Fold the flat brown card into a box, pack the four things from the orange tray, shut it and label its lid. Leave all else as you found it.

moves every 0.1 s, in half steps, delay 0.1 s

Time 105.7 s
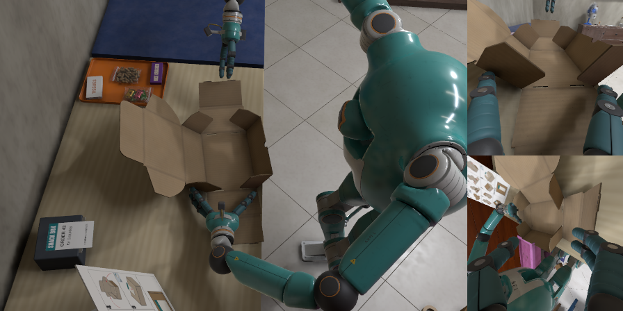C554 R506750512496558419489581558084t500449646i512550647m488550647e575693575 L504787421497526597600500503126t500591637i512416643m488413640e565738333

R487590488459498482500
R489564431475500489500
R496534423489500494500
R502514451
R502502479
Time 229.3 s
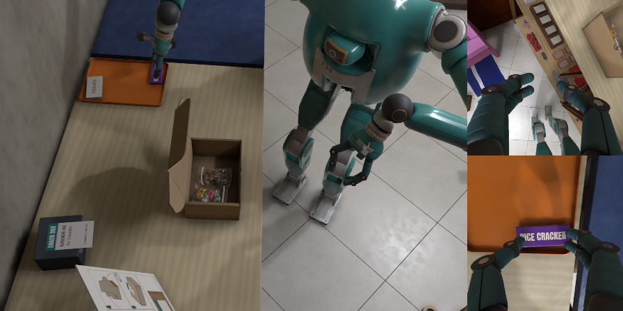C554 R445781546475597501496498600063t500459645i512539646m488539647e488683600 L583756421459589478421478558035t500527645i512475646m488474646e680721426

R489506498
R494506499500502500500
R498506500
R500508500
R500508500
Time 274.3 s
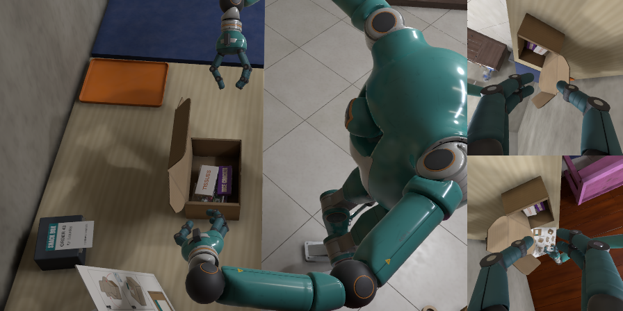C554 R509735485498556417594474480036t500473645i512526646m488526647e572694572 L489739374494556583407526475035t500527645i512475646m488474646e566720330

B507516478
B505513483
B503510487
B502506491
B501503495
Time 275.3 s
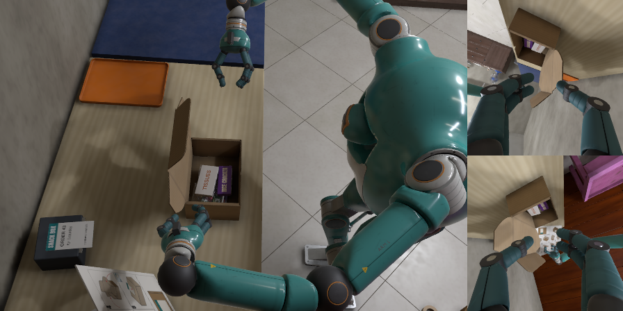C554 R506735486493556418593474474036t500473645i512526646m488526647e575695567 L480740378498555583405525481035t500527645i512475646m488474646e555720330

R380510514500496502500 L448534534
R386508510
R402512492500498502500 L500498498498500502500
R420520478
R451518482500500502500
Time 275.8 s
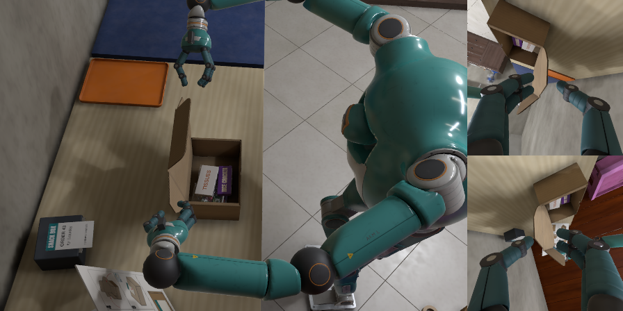C554 R478738486495556417594475477036t500473645i512526646m488526647e553704549 L473744382497556583405524480035t500527645i512475646m488474646e550719337

R480508494
hold
hold
hold
hold
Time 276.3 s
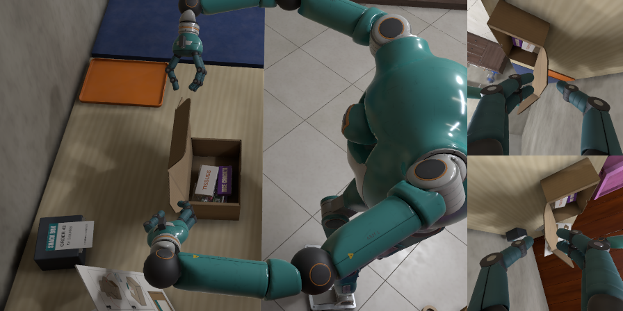C554 R475739486494556417594475477036t500473645i512526646m488526647e552705547 L473744382497556583405524480035t500527645i512475646m488474646e550719337

L498500500
L498500500
L498500500
hold
hold
hold
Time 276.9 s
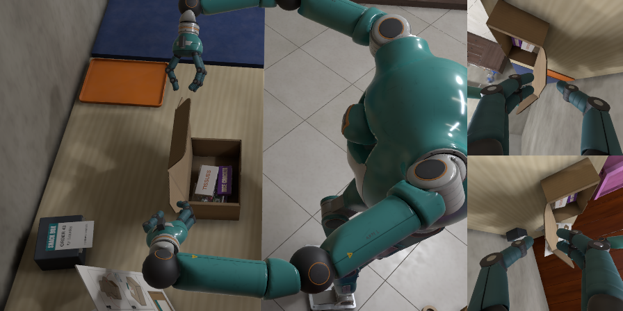C554 R475739486494556417594475477036t500473645i512526646m488526647e552705547 L473744382497556583405524480035t500527645i512475646m488474646e549719338

Re500486500
Re500474500
R498498502e499468496
Re499468494
Re499468494
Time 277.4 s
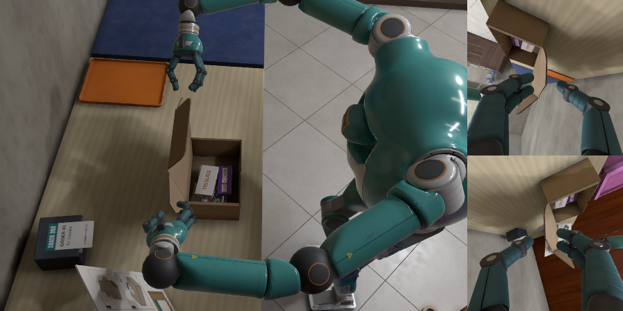C554 R475739486494555417594475477036t500473645i512526646m488526647e551699546 L473744382497556583405524480035t500527645i512475646m488474646e549719337

R502502502502500500500e499470494
Re498468492
Re498468490
R500502500e495472487
R498498500e495472485
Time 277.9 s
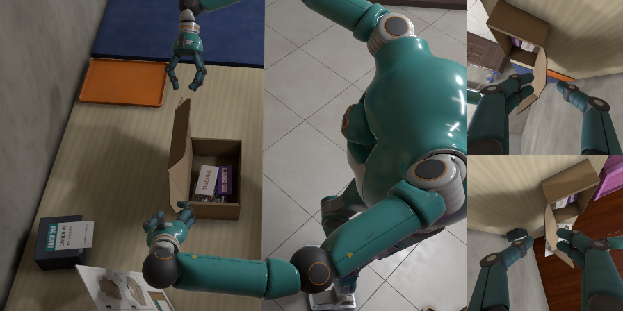C554 R475740486494556417594475476036t500473645i512526646m488526647e550691544 L473744382497556583405524480035t500527645i512475646m488474646e549719338

R498496500500500502500e497472486
R500500502e495474485
Rt500501500i500499500m500499500e494474483 Lt500499500i500501500m500501500
R500506490t500505500i500495500m500495500 L500506510500498500500t500495500i500504500m500505500
R498516474500502500500 L501516524
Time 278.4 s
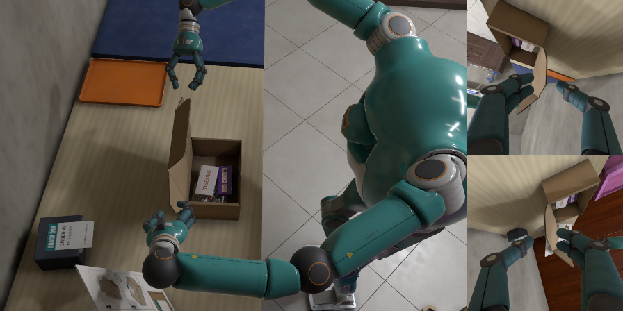C554 R475740485494556417594476476033t500474645i512525646m488525647e549684540 L473745383496556583405524479033t500525645i512476646m488476646e550720337

R499524465t500505500i500495500m500495500 L501524535500498500500t500495500i500504500m500505500
R498526462t500505500i500495500m500495500 L498526539t500495500i500504500m500505500
R497524466t500504500i500495500m500495500e488504480 L497524533t500495500i500504500m500505500
R498518474t500505500i500495500m500495500e488502482 L497516525t500495500i500504500m500505500
R499508486t500504500i500495500m500495500e494502491 L499508515t500495500i500504500m500505500
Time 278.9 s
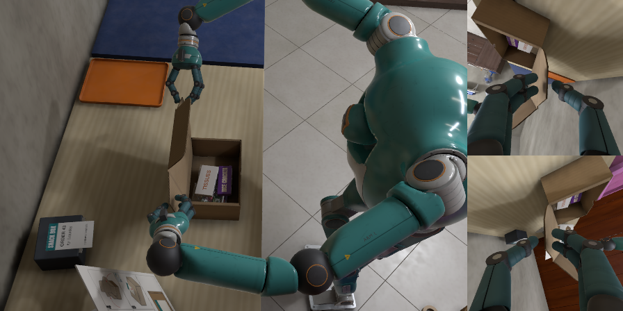C554 R474746476493556417594476475018t500482645i512517647m488517647e547686536 L473751391496556583405524479018t500517645i512482646m488483646e550724339

R501504494t500504500i500495500m500495500e498504498 L501504506t500495500i500504500m500505500
Rt500504500i500495500m500495500 Lt500495500i500504500m500505500
Rt500504500i500495500m500495500 Lt500495500i500504500m500505500
Rt500504500i500495500m500495500 Lt500495500i500504500m500505500
Rt500504500i500495500m500495500 Lt500495500i500504500m500505500
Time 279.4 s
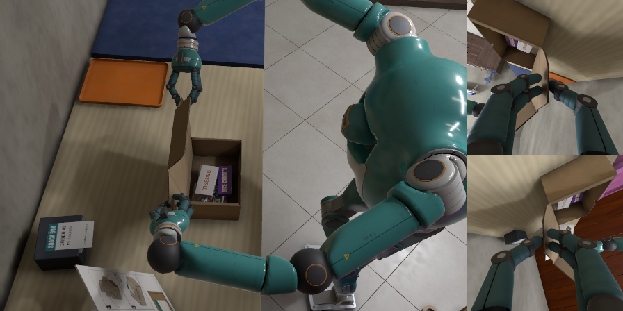C554 R474746475493556417594475475005t500488645i512510647m488510647e547686536 L473751392496556583405524479004t500510645i512487646m488490647e550725339

Rt500504500i500495500m500495500 Lt500501500i500504500m500501500
Rt500501499i500499499m500498499 Lt500501499i500504500
R504500499502504500500t500505497i500497498m500495497 L502500500498496498500i500505500m500500499
R510500500504510499500t500510495i500494497m500492496 L508498500498490498500i500505500
R518496498506522501500t500512494i500492496m500490495 L519496502494478501500t500497499i500501499m500504499
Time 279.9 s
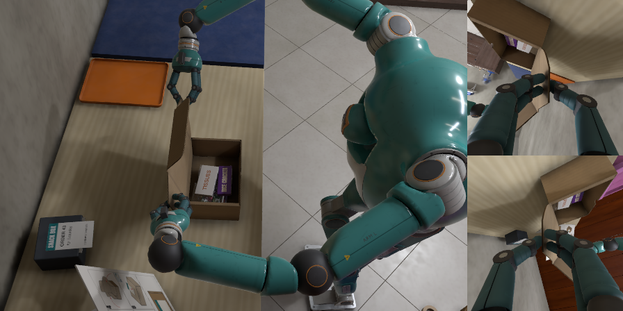C554 R475746475490557418593476472000t500490645i512506646m488508646e548684537 L473751392493557582406525475002t500511645i512493647m488490647e552725337

R527492494508534500500t500511495 L530494506490466500500t500492497i500503498m500507498
R537492490511540502500i500493497m500490496 L539492512490460502500t500487494i500506496m500510496
R541492483512544508500 L545492519490456508500i500507497m500510496
R544492476511544512500 L546494525490456510500t500488495m500510496
R544494468507538513500 L546496535494462511500
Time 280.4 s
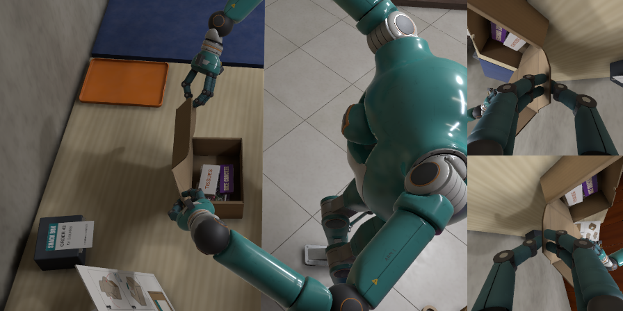C554 R484744472460562433577483438000t500490644i512505645m488507646e560668545 L482749394462563567421516440000t500510645i512495645m488493646e569725318

R541500463505532513500 L544500542497468513500
R536504457506530517500m500494497 L540506545495470515500m500507497e520506488
R533510454506530519500 L534510546496470519500
R529512453503528524500i500490496m500495498e466520477 L530514545499470523500i500509496
R527518455502524526500i500488494m500496498e457550483 L524518538502474526500e501540512
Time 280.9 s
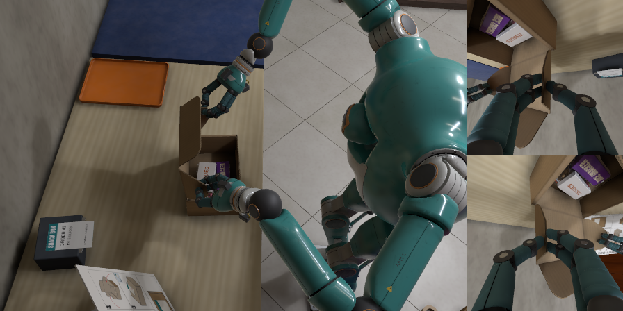C554 R493745462433556452557497418000t500491644i512509647m488505645e559664541 L493750405435557551440502420000t500508644i512491647m488495646e574729315

R527522465501516533500e453568483 L523522530503480532500i500512495m500505498e524590526
R527522472500510537500i500485493e455570479 L522522524502488536500e542616534
R522522479498502531500 L517524513502494530500t500490496i500514494e550608532
R515518486501498522500 L513518512501500524500e562618552
R512516491500496520500i500483492m500498499 L509518504498500521500e587652592
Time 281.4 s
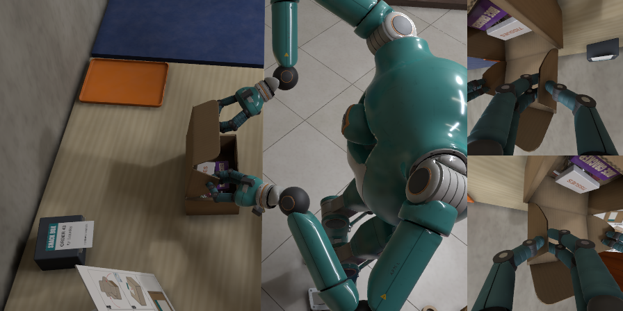C554 R499750458416536460546511412000t500490644i512511648m488504645e549680537 L498754410418535545449490415000t500508644i512490647m488495646e585754323

R512514491500496520500 L508518498498498519500e601648619
R517524492501496524500 L511530494499498523500e614626631
R519532492501496535500 L515538495497500533500e626592618
R521540493502496538500 L515546495498500537500t500490496i500515493e614554582
R517532494501496535500e490590490 L511540496497498533500e581524544
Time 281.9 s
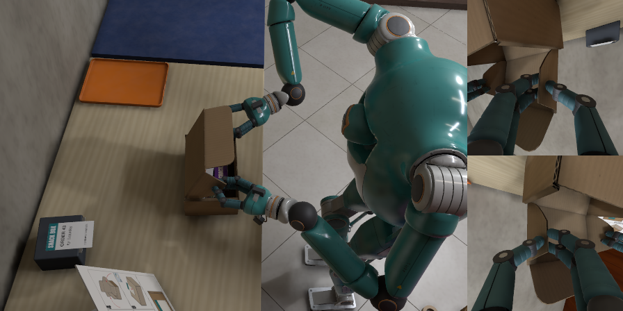C554 R503755458409513460542522412000t500490644i512511648m488505645e544696534 L502759409411512545454478414000t500508644i512490647m488495646e615782350

R511526496501498524500e500572502 L505532495497498523500e549508520
R505516497503498512500t500510496i500483491e502540502 L502522498e523504509
L498512500498500502500
hold
hold
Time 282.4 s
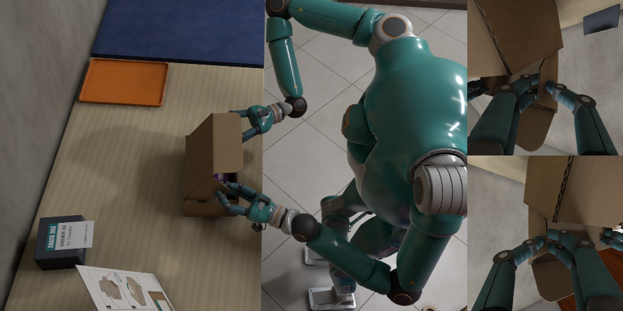C554 R505758458409503459540527413000t500490644i512510647m488505645e544706535 L504762408410501544458473414000t500509645i512490648m488495646e621784353

Rm500499500
Li500516492m500504498
L498510500t500495498i500509496m500502499
Lt500499500i500501500m500501500
L500508500t500501500i500499500m500499500e502502508
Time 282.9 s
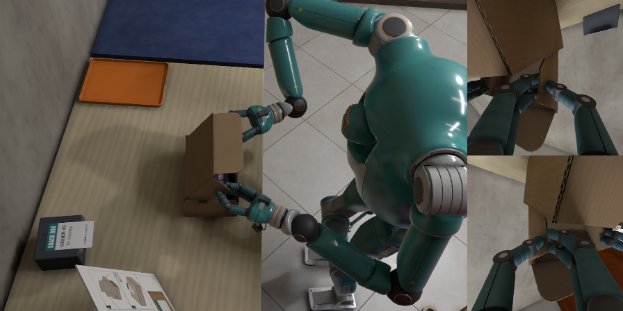C554 R505758458409503459540527413000t500490644i512510647m488505646e544706535 L504762408410501544458473414000t500509645i512489648m488494646e622784353

Lt500503500i500498500m500497500e505504513
Ri500482491 L511506496t500503499i500497499m500496499e517502511
L535504484t500507500i500493499m500491500e544500505
L544502478500504498500t500516500i500486499m500483501e550494487
L530498477498510500500t500520500i500486500m500482501e521484457
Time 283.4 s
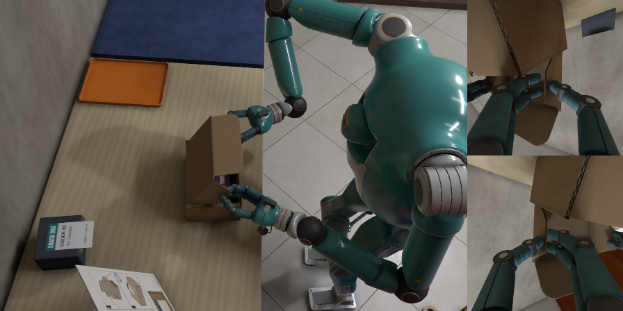C554 R505758458409503459540527413000t500490645i512509646m488505646e544706534 L510763405410503544457472414019t500519645i512481647m488485646e629784354

L509496477498514500500t500511500i500490500e496476433
L502498479500514498500t500503500
L502496481500514500500t500498500
L504496481500516500500
L504496481500516500500e481448420
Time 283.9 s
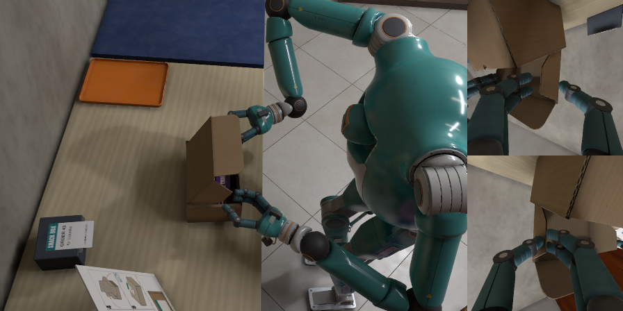C554 R505758458409503459540528413000t500490645i512509646m488505646e544706534 L512762400417503556446472421041t500530645i512472647m488472647e626774334

L504496483500516500500
L505496485500516500500
L505496485500514498500
Rm500501500 L505496495500516500500
L504498489500516500500
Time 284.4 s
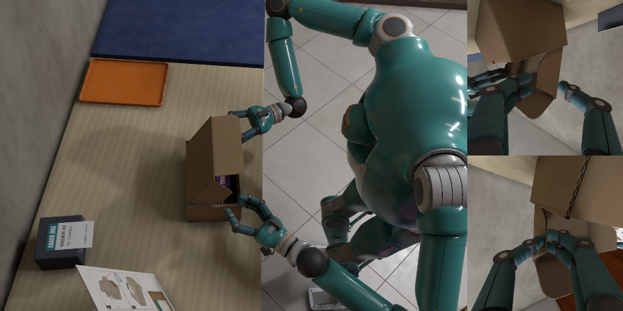C554 R505758458409503459540528413000t500490645i512509646m488505646e544706534 L514761396426503567435472429040t500529645i512472647m488472647e616752311

L498490472495514495500e421332429
Rt500510496i500484492m500493497 L499476476488514492500e439350456
L500464490486518491500e450370476
L499462494483518489500
L496462493483518489500
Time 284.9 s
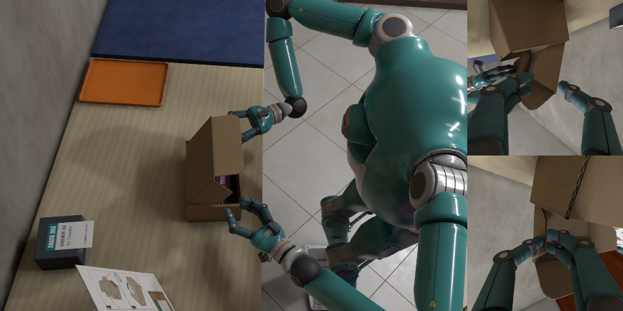C554 R505758458409503459540528413000t500490645i512509646m488503645e544706534 L513755391437515576424470442040t500529645i512472647m488472647e600714300

L496460493486518491500
L497466495488516490500
L498474500490510492500
L498482502493506495500
L499484504493506495500
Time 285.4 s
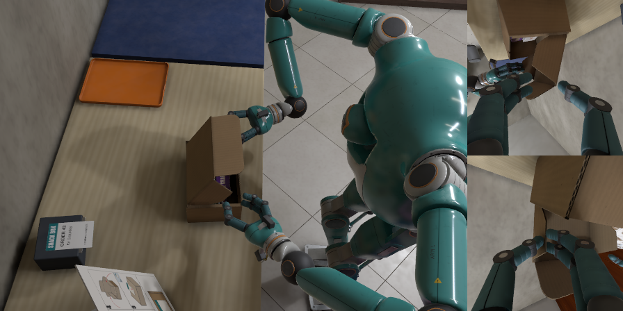C554 R505758458409503459540528413000t500490645i512509646m488503645e544706534 L513747390448528581416470455040t500529645i512472647m488472647e596695302

L497484507493506495500
Rm500496498 L495482507493504497500
L497484505493504497500
L497486507495506495500
L498486509495506495500
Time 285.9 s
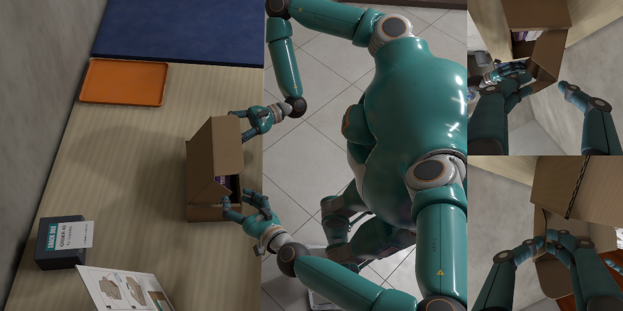C554 R505758458409503459540528413000t500490645i512509646m488504645e544706534 L513743392453535581412471462040t500529645i512472647m488472647e594689303

L497484507493504495500
L498484509493504495500
L498486511495506495500
L497486507495506495500e484454520
L497484503493504497500e486454521
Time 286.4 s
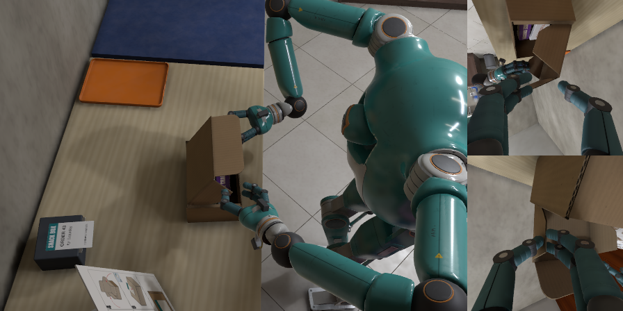C554 R505758458409503459540528413000t500490645i512509646m488504645e544706534 L512739394459541581409473468040t500529645i512472647m488472647e590678307

L497482505493504497500e488456521
L499488506493506495500e486462521
L495478532486510493500e468440542
L486468577477516487500
L481466612472520484500
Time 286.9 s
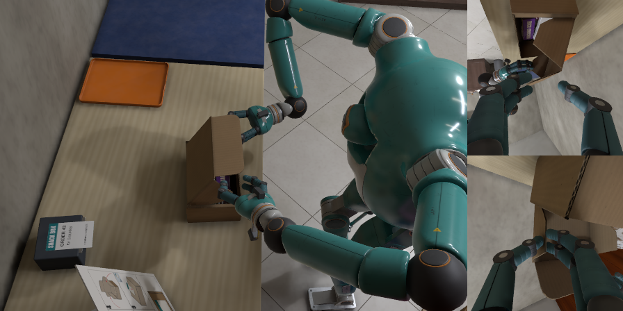C554 R505758458409503459540528413000t500490645i512509646m488504645e544706534 L511733401468553579406475479040t500529645i512472647m488472647e581662319

L482476627472520484500
L485492630479516486500i500501500e427426655
L489510627486510491500e438454648
L488526597493506495500e450484617
L481536545498502498500
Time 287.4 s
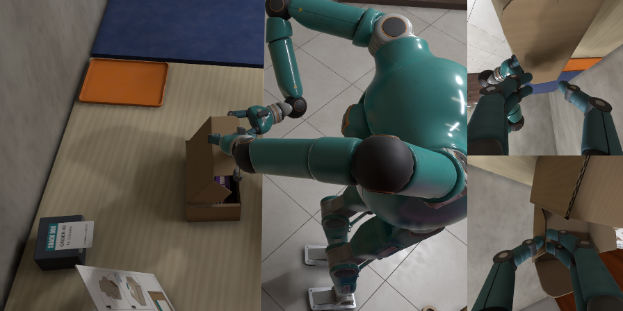C554 R505758458409503459540528413000t500490645i512509646m488504645e544706534 L507732433484569571402483495040t500529645i512472647m488472647e562645357

L477538507
L478536494
L481530498
L484528499i500500499
L489524498
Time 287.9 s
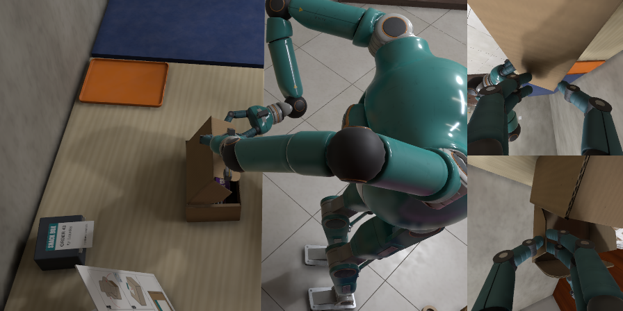C554 R505759458409503459540528413000t500490645i512509646m488504645e544706534 L501740434484569571402483495041t500530645i512471647m488472647e556651359

L496514499i500501499
hold
Li500502500
Lt500497500m500502500
Rt500505498i500492496m500498499 Lt500494499i500504500m500505499
R502500500t500499500i500499500m500499500 Lt500491498i500506499m500507499
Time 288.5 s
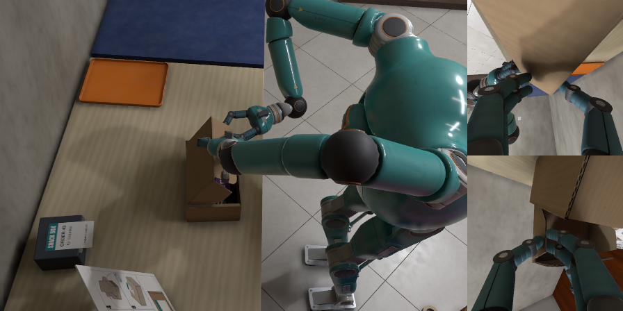C554 R505759458409503459540528413000t500490645i512509646m488504645e544706534 L500742434484569571402483495041t500530646i512471646m488473647e555652359

Rt500498500i500501500m500501500 Lt500493498i500505499m500504499
R502500502t500497500i500502500m500503500 Lt500495499
R516498509t500497500i500504500m500504500 Lt500497500i500503500m500499500
R541498518t500492500i500508499m500511500 Lt500499500i500502500
R552500540t500490500i500512499m500516500e531518551 L500504490498498500500i500501500m500498501
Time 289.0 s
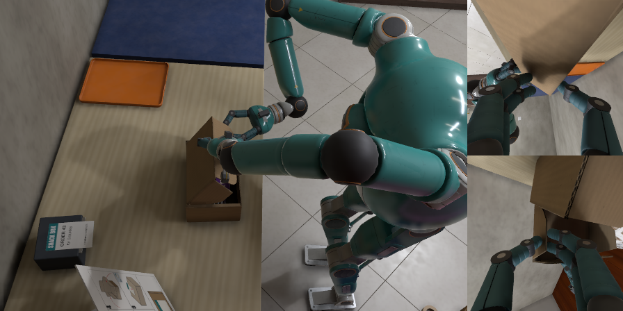C554 R507758459409503459540528413008t500486645i512513647m488508646e545707536 L500742434484569571402483495035t500527645i512472646m488478646e555652359

R545500568498496500500i500509500m500515501e558512590 L496508474498496500500t500499500m500498501
R523500587498488500500m500509501e588492616 L496514472499494504500
R497502593498478500500m500503501e607466616 L501524484501496512500t500500499i500501500m500498500
R481500594498470500500e611452599 L513530495499500523500t500500499
R476504597500468498500e597452571 L527538500497500535500
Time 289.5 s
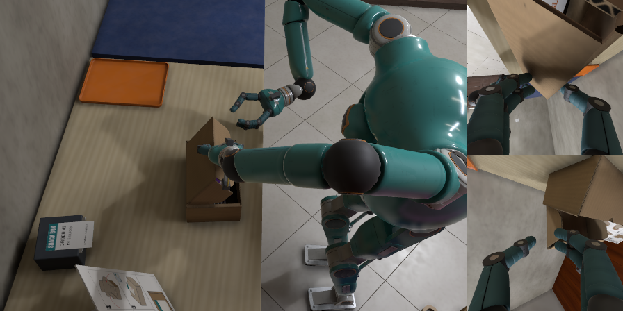C554 R514758479414502449550527418029t500477645i512522647m488523647e568702563 L501745430478568570403477492038t500528645i512472647m488475646e555657351

R482506576502474498500 L533542501496500540500t500500501
R489500535 L528534498496500540500t500498501e506628394
L520532498496500538500t500496500i500502500m500502500e508636414
R500502498500500500500 L516534497497498535500t500496499e509630439
L513528495498498519500t500497499m500501500e509588465
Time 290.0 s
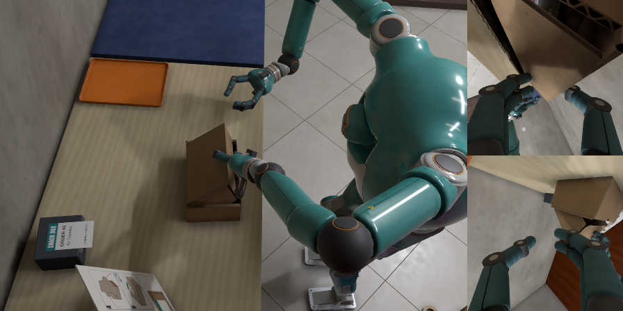C554 R511758491423503437561528426029t500476645i512523647m488523647e576698568 L508756431457559568416446494039t500529646i512471647m488475646e556688328

L514520497500500490500i500502500e504526489
L513514501503500467500t500498500m500499500e493468516
R500500500 L515516505505500456500t500498500i500502499e481422547
L515516505504502454500t500499500m500496500
L511516504505500456500m500497500
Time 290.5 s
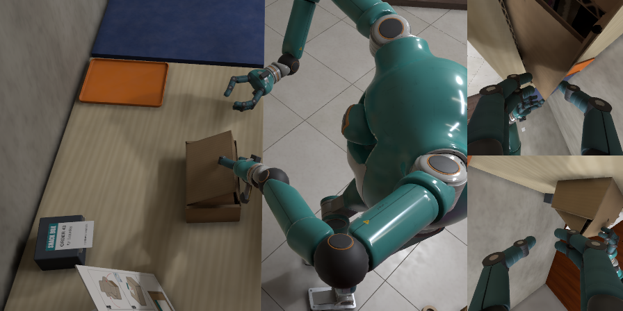C554 R511758491423503437561528426029t500476645i512523647m488523647e576698568 L512761431469565569407463493039t500530646i512473647m488475646e554678335

L507518503502498461500i500499500e476410607
L506522501501500465500
L506524499500500471500
L504522499502500479500
L504520499501500487500t500498499e489508517
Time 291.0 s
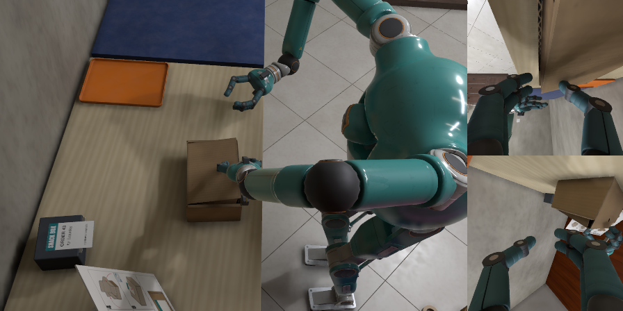C554 R511758491423503437561528426029t500476645i512523647m488523647e576698568 L514765431489570571401493492041t500530646i512472646m488472646e549664356

L504518499e493514497
L504514499t500497499e495514495
L500508500t500498500e497508497
Lt500498500e498506498
hold
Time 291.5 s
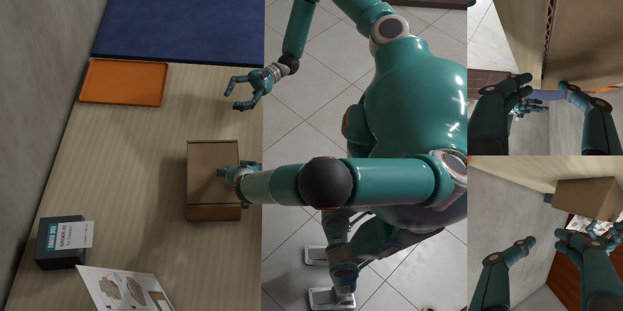C554 R511758491423503437561528426029t500476645i512523647m488523647e577698568 L514769431492570571400497492040t500529645i512472646m488472646e547667355

hold
Lt500501500
hold
hold
hold
Lt500501501
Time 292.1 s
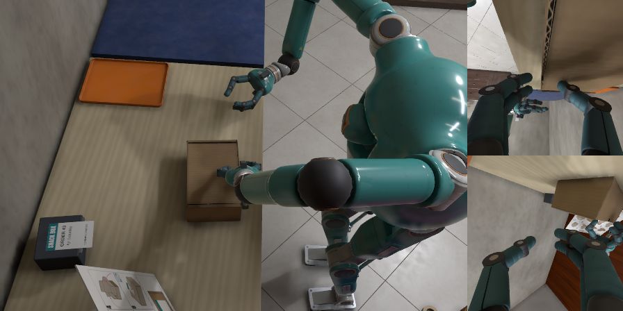C554 R511758491423503437561528426029t500476645i512523647m488523647e576698568 L514769431492570571400497492039t500528645i512472646m488472646e547667356

hold
hold
R478488494521494493500t500504500i500495500m500495500 L500490500t500495500i500504500m500505500
R457474489540486487500 L500478500
R452468488546482486500t500504500i500495500m500495500 L500468500t500499499i500501500m500501500
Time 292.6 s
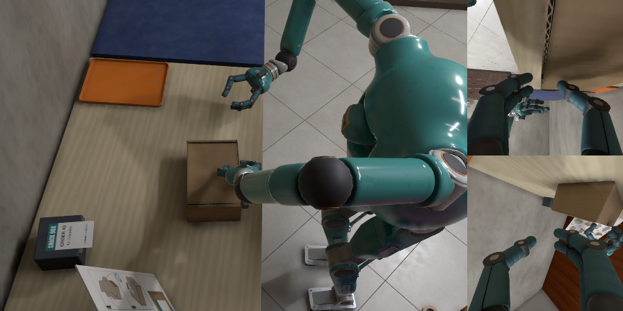C554 R506756490426515434566535434023t500479645i512519647m488520647e578692568 L514766431492570571400497492033t500526646i512475646m488476646e548665356

R457474489546482486500t500504500i500495500m500495500 L497466497504500501500t500495499i500503500m500503500
R459474488546480486500t500504500i500495500m500495500 L478460484528498506500t500499500i500502500m500501500e515528429
R459476488542480485500t500504501i500495500m500495500 L456460468552496513500t500496499m500503499e521588371
R463482488534484487500t500504501i500495500m500495500e492486491 L455468461551492520500t500501500m500500501e526600376
R475490487524486489500t500505500i500495500m500495500e493526504 L464476467538490523500m500500501e526582413
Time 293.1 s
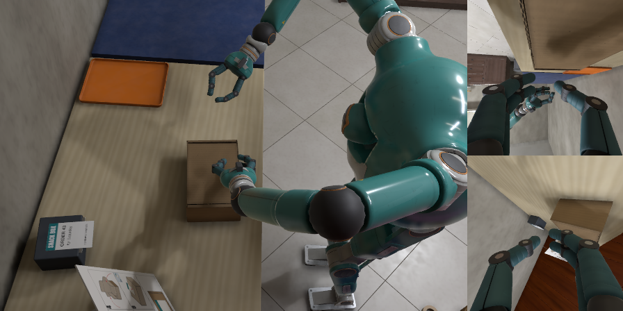C554 R496750486442549435580546462011t500485646i512512647m488513647e577682566 L507756426484546587401491487028t500522645i512477646m488478646e553676337

R484490491518486488500t500506500i500495500m500494500e490528502 L473476479529490522500e525564437
R486488491518486488500t500506500i500495500m500494500e482510492 L473474481527488521500
R477496480525484484500t500505500i500495500m500494500e457498472 L465484473529480529500m500500499
R467490470530478479500t500502499i500498499m500498499e437488452 L448478460532470542500
R468492464531476471500t500506498i500495498m500495498e425488438 L437484452523460548500
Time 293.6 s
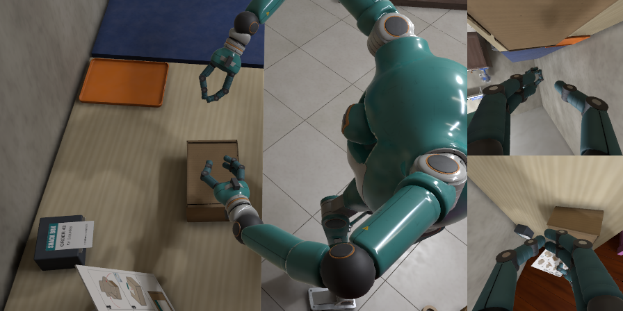C554 R490748482460569440590540485000t500493646i512506647m488505647e569685561 L498749419462514591410472467029t500524645i512477646m488477646e560695322

R474496463528476467500t500510496i500492497m500493497 L430492452509452549500e532596467
R480502465523480466500t500512494i500490496m500490496 L433502453494448546500
R483504467519482465500t500507496i500494497m500494497 L435506455482450541500
R482500465514484462500t500501500i500499500m500499500 L434504459473450535500
R484506463509488457500 L430510458464448530500e476508523
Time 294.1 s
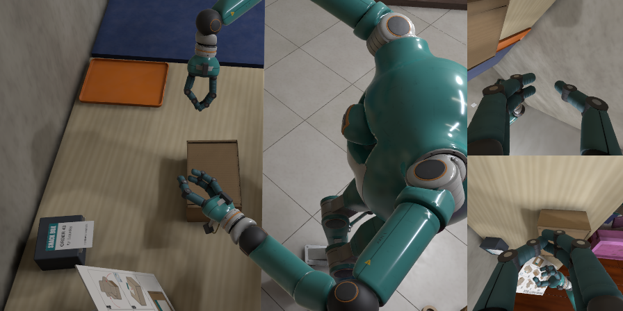C554 R486748472496587451599509509000t500495644i512503646m488503646e549685540 L478748406423496564451438438030t500524645i512477646m488477646e565712318

R485506466506492460500 L425516455454446524500e464494532
R491504479503496475500 L422518453447448518500e459488539
R496504493500500490500 L427528454442452508500e455486547
L427528456441456500500
L425538457437458493500
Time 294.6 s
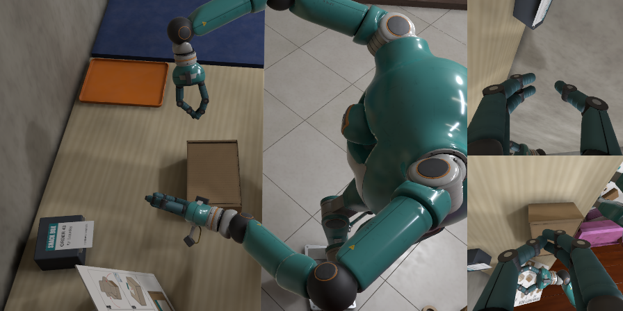C554 R484749467516586452598489514000t500495645i512504646m488504646e541690525 L458755392403506523485408464030t500524645i512477646m488477646e554710329

L421540456436458487500
L430536460445464483500
L458520476467478489500
L473514489487490495500
L464532493
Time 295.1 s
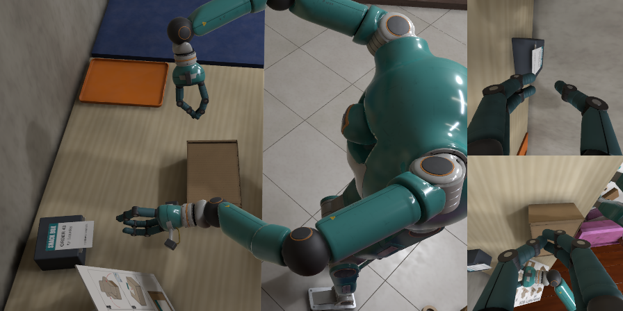C554 R484749467516587453599489513000t500495645i512504646m488504646e541690526 L443762382402518493482402497030t500524645i512477646m488477646e544708343

L454542496500500498500
L463534500
L480516500
L494506499
hold
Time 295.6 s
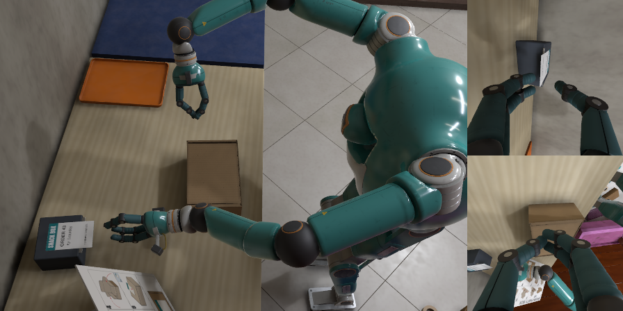C554 R484749467516587453599489513000t500495645i512504646m488504646e541690526 L435769382402519493481402498030t500524645i512477646m488477646e542715349

hold
hold
hold
hold
L500498500
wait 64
L478512501
L453522498
